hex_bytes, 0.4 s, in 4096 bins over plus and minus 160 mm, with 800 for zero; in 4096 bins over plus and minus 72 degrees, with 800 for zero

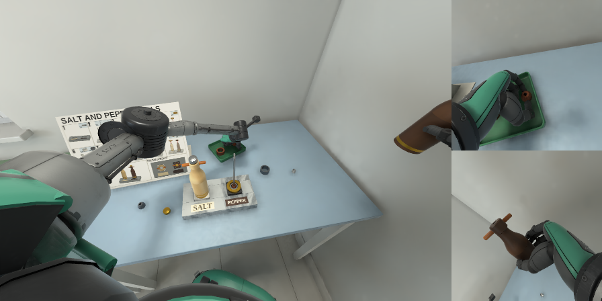R 414 179 239, -40 14 90, 91 0 41, 47, tips 15 14 124, 21 76 126, 5 76 126, -12 73 122, -28 90 109. L 32 531 579, 19 97 15, 62 0 -79, 11, tips 17 -29 106, 18 -64 107, 6 -45 62, -10 -43 56, -22 -42 51. Base. Head 21 40. Camera 531, -2 70 72, 100 3 0

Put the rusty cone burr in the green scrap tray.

800800800800800800AB5800800800800800800800800800800800800800800800800800800800800800EC480881980E7F97D281A800800800800800800800800800800800800800800
